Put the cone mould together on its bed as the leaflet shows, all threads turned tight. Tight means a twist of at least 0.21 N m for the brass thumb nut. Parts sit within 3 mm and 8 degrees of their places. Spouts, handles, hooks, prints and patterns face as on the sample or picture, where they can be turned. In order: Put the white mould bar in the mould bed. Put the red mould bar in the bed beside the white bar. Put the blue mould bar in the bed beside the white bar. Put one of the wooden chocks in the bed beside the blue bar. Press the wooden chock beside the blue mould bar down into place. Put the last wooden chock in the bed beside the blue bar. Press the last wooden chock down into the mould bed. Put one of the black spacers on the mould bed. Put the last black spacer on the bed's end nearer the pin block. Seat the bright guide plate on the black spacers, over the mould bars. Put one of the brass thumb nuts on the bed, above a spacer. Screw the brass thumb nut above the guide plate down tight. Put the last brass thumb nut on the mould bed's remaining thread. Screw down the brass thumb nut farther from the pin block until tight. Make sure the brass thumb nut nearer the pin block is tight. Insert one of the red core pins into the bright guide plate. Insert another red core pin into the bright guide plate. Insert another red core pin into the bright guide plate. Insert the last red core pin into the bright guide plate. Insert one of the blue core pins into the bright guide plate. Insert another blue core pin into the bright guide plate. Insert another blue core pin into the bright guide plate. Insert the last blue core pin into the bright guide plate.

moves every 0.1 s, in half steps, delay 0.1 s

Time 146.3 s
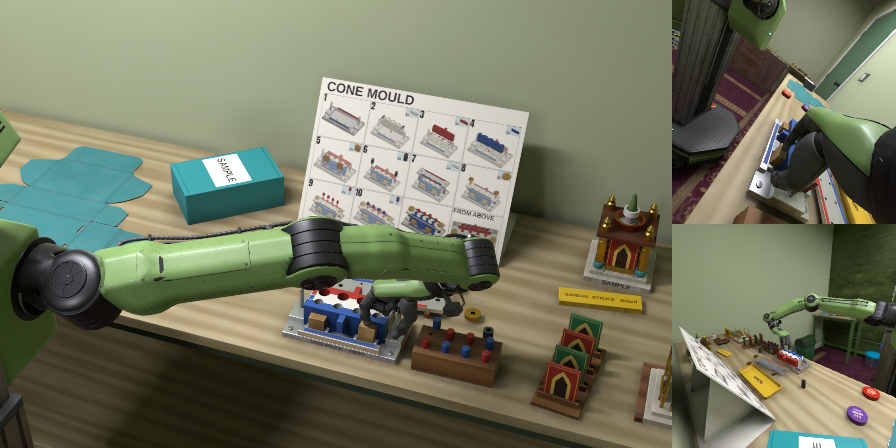C535 R518782570480597509409478536022t515522624i515573625m506544574r490540566e491718535

R504522504
R504524504500502496500i500496501
hold
Ri500495501
R504520504i500494500
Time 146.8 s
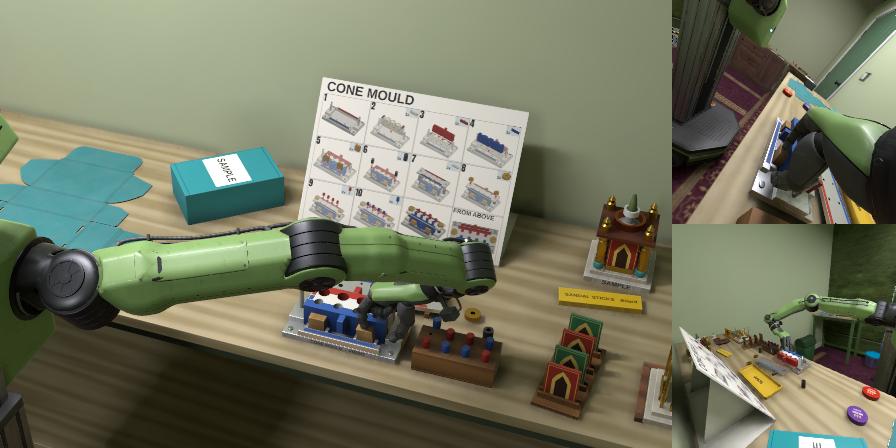C535 R517784570480598510409478536023t515522624i515575626m506544574r490540566e491718535

Ri501494500
hold
R506512503
R508504501498500498500i501494499
R508496501500500500500
R504490502
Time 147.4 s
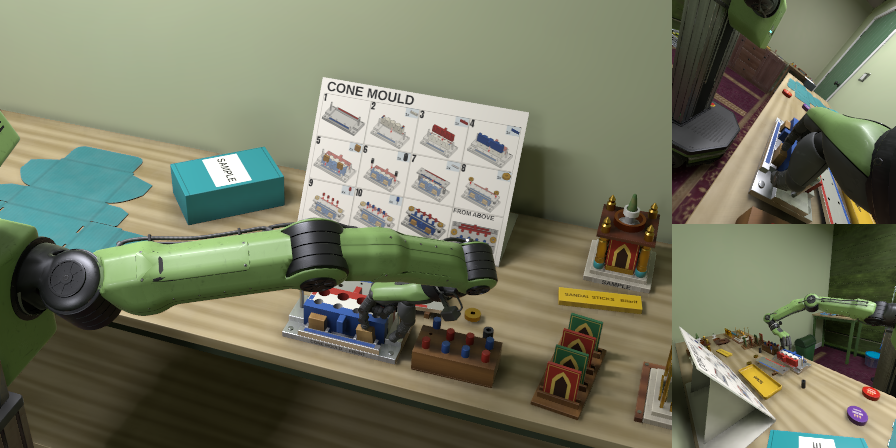C535 R518784570479597509409477536021t515522624i515572626m506544574r490540566e491718535

R502490502i500498500
Ri499503500
hold
hold
R498498498
R498496498498498502500i500501500
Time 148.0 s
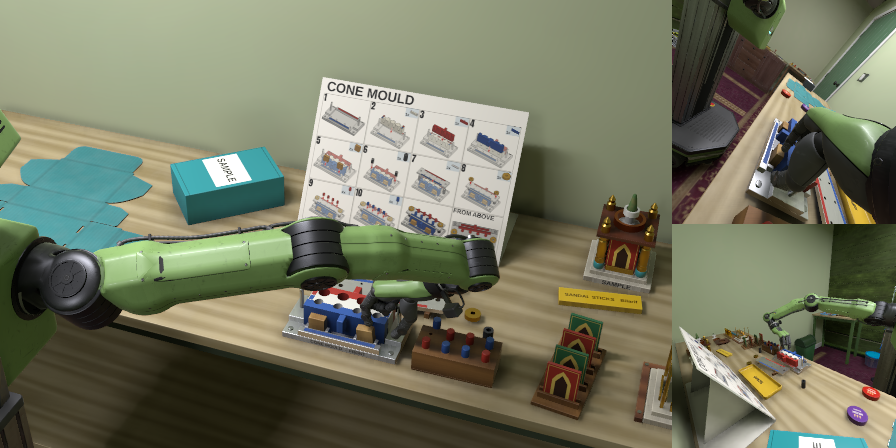C535 R518782571480597510410478536021t515522624i515571625m506544574r490541566e491718535

R498502498
R498510500500500500500
R498516502500502498500
R500514502500502498500
R500510500
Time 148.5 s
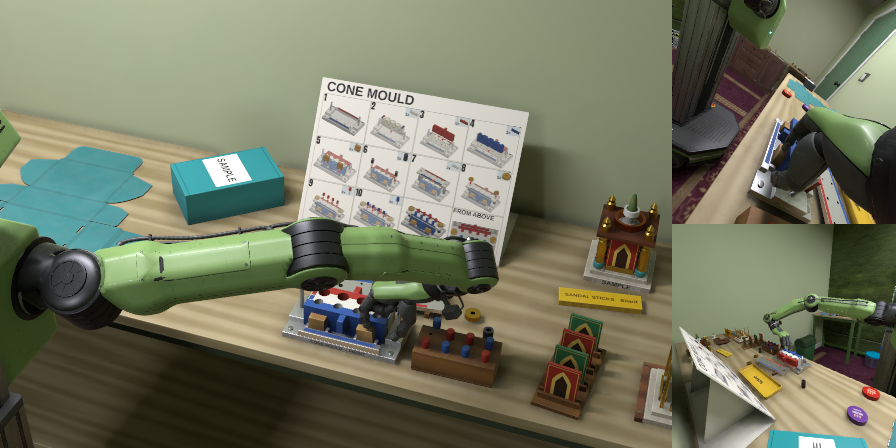C535 R518784570480597509409478536021t515522624i515572625m506544574r490540566e491718535

R502512500500502498500
R504516500i500500501
R502518500500502498500
R502522502
R502524504
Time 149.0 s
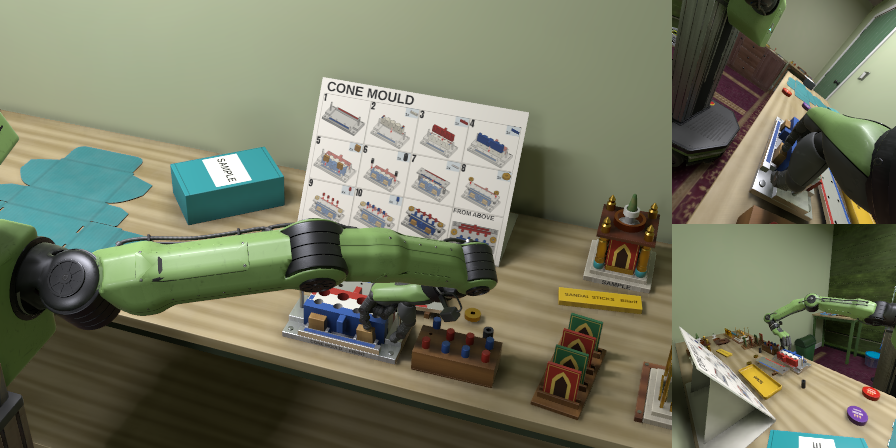C535 R518784570480598510410478537021t515522624i515571625m506544574r490540566e491718534

Ri500502501
hold
hold
R504514502i500504502
R506506501
R506498501498500500500
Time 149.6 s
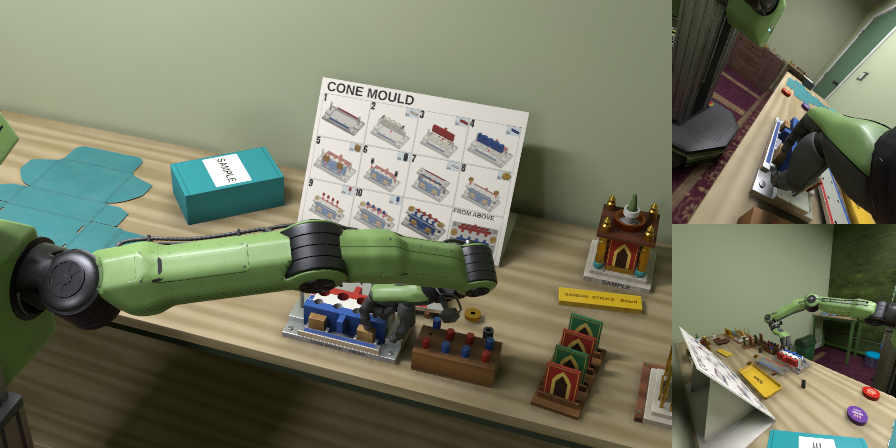C535 R518784570480597510410477537020t515522624i515570625m506544574r490541566e491718534

R502492502i500504501
R500490502i500501499
R500494502i500499499
Ri500498499
hold
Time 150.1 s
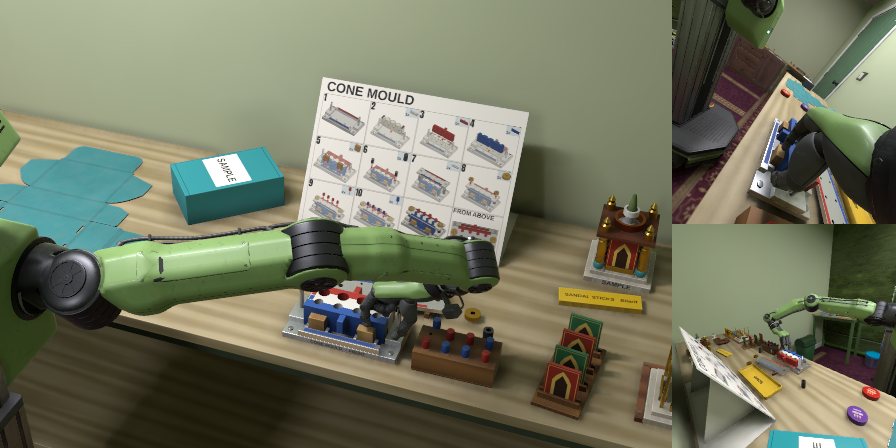C535 R518783570480597509410478537022t515522624i515573626m506544574r490540566e491718534

R500498500i500498499
R498480504500500502500t500505500i500494499m500500499
R498460514498502504500t500499500i500499500m500500501
R488448537494512505500t501505499i501495499m500500499
R476444561490520505500t500498500i500502500m500500501
R464456576486524503500
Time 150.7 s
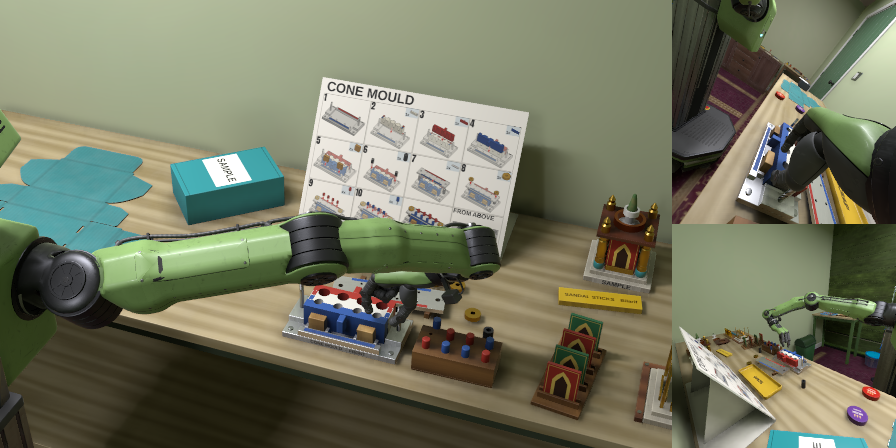C535 R517776574478597508412476541018t515524624i516569625m506544574r490540566e490714535

R453474584486528503500i499503501
R445492586486532503500
R440506583488532501500
R440516579490532499500
R439520573492532499500
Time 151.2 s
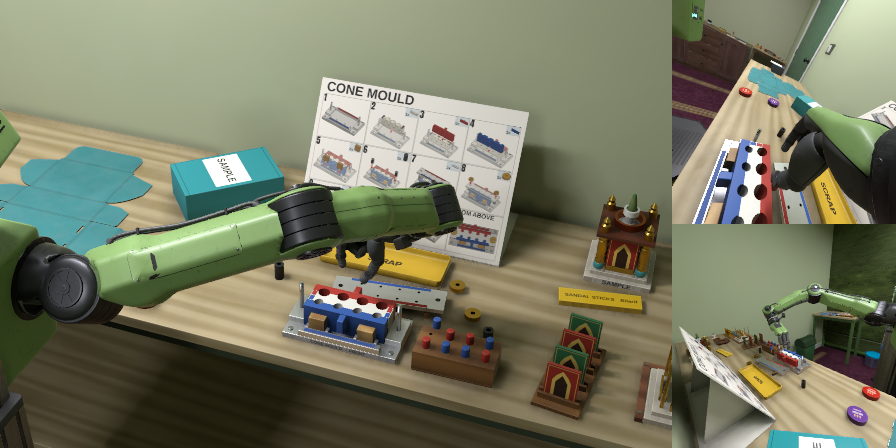C535 R505770596477597501427482566020t515522624i515571626m506544574r490541566e487704536

R439522567492534497500
R438524563492534497500
R440524557494532497500
R439524549495532494500
R440522543495532494500
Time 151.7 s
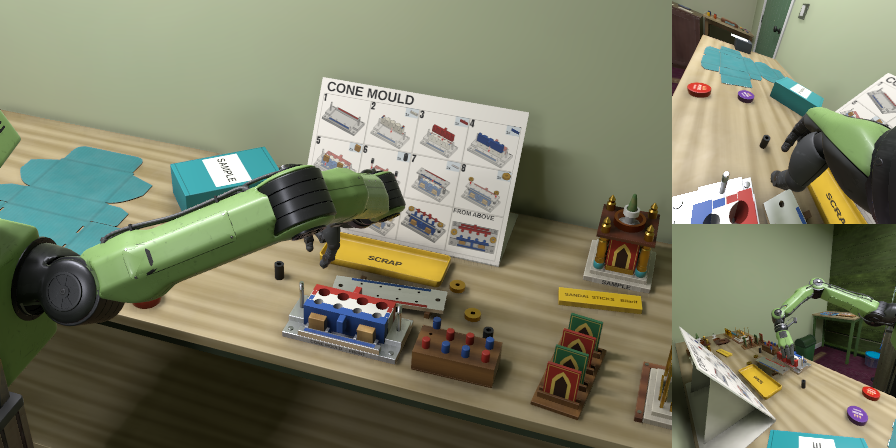C535 R488776613480598499449490586020t515522624i515571626m506544574r490541566e484697538

R443522534497530494500
R451524527497524494500
R460518520498520496500
R469514511500516498500
R478508504500510498500
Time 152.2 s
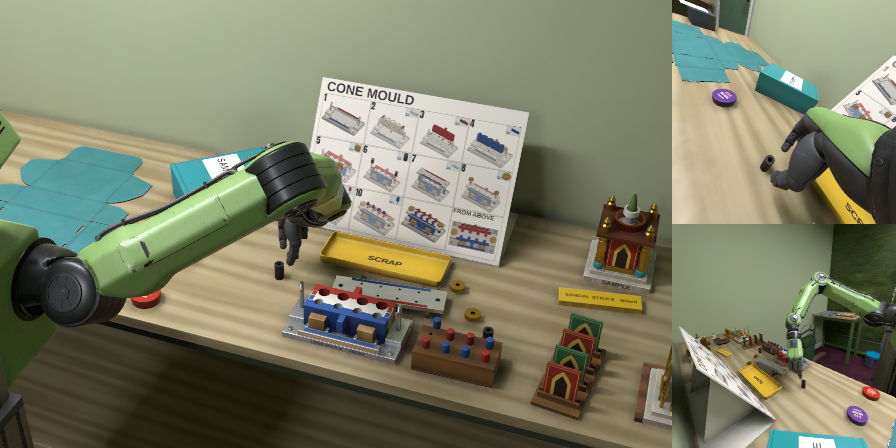C535 R475781622485599500472496596020t515522624i515571626m506544574r490541566e480691543

R488504501
hold
hold
hold
R500510500499498494500
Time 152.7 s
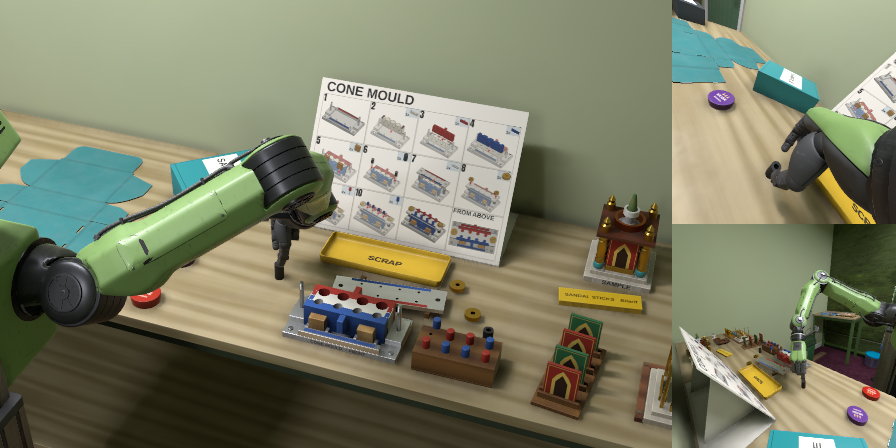C535 R472782623486599500477496597020t515522624i515571626m506544574r490541566e479690544

R498522500497498490500
R496528502495504492500
R498526500497510494500
R500522500500512498500
R500516500500510500500
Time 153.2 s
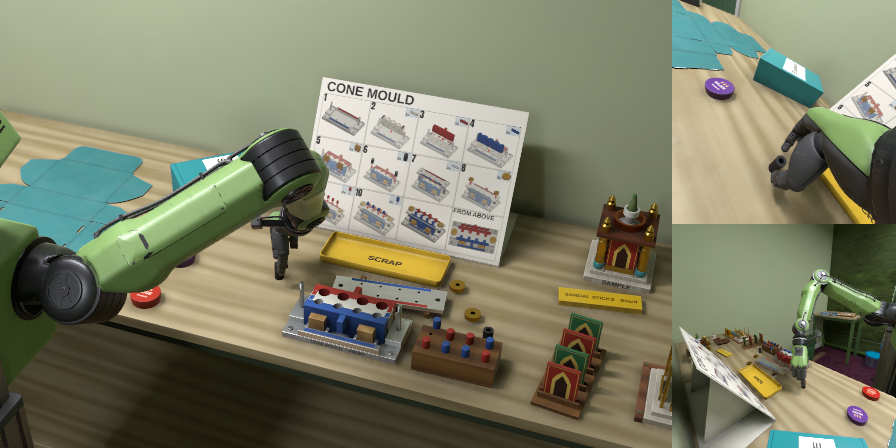C535 R472788623492600498480500598020t515522624i515571626m506544574r490541566e479690548

R500508500500506500500
hold
hold
Rt500504500i500495500
Rt500505500
Ri500494500
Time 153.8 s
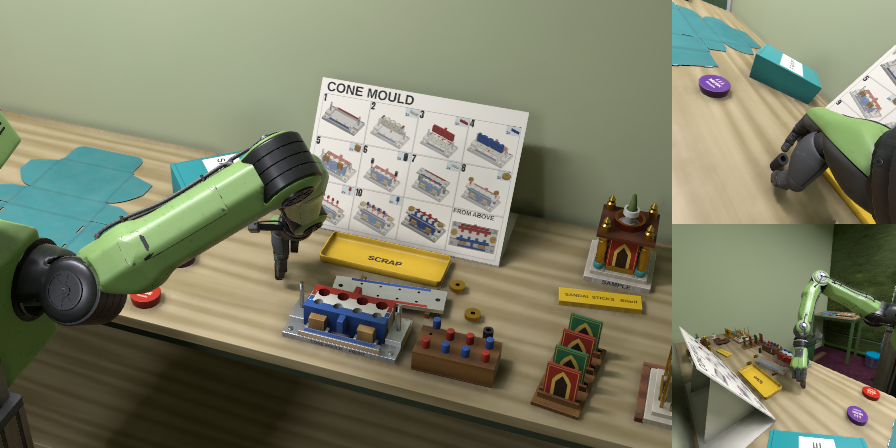C535 R472790623491600499484500599019t515523624i515571626m506544574r490541566e479691548

Rt500504500i500494500
Rt500503500i500494500
Rt500503501i500494500
Rt500503500i501494500
Rt500504500i501494500
